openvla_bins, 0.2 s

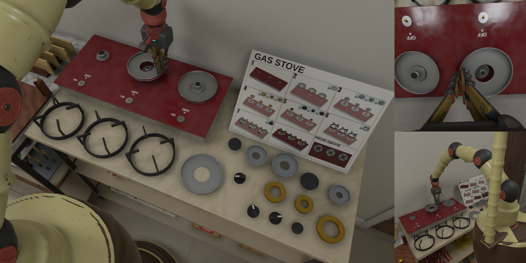R -126 -233 1071, 1 50 86, -92 -33 21, 4. Base. Camera 1790, -1 -50 -87

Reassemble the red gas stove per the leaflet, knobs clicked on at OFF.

128 130 132 128 128 128 0 128 128 128
